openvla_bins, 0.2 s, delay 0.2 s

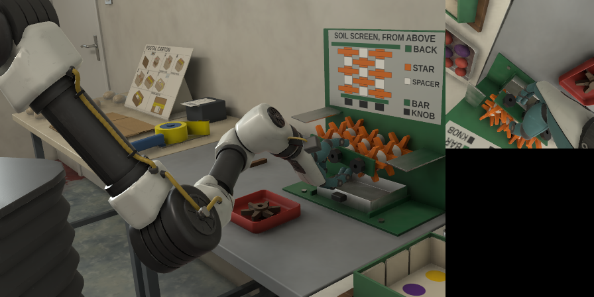R 249 20 1047, 82 -23 52, 8 95 29, 45, tips 15 17 124, 23 75 125, 6 77 125, -10 41 66, -21 39 60. Base. Camera 480, -8 -95 -30

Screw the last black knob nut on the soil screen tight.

129 129 125 88 139 103 113 128 130 128 128 126 128 128 126 128 128 128 128 128 128 128 128 128 128
